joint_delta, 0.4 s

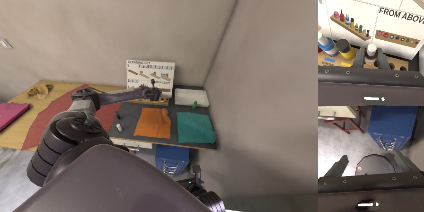R joints -43 2 -21 132 -36 -65 5, 243 27 46, 20 52 -83, 73 -65 -22, 110. L joints 36 63 -55 88 -20 -57 -70, 610 490 93, 59 54 -61, 67 -74 0, 26. Torso joints 841. Base. Head 38 48. Camera 115 52 670, 52 41 -75, 62 -79 0

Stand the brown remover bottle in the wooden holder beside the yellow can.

R499500501500499500500500 L492505483471533528491496 B500500500
